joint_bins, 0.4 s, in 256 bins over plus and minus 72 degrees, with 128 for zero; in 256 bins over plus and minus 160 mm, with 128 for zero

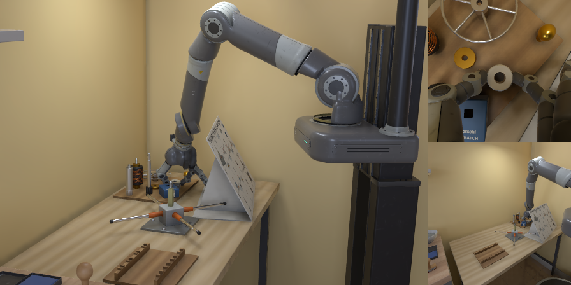R joints 20 59 -21 103 57 -2 77, 515 -440 38, 14 -45 -88, -95 -31 0, 36, tips 0 -31 175, 30 110 169, 0 28 177, -30 114 165. Torso joints 788. Base. Camera 546 1617 656, -8 -97 -22, -100 8 2

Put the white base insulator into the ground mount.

125 125 124 130 128 132 127 35 128 128 128 128 126 129 128 128 128 128 120 133 128 128 128 128
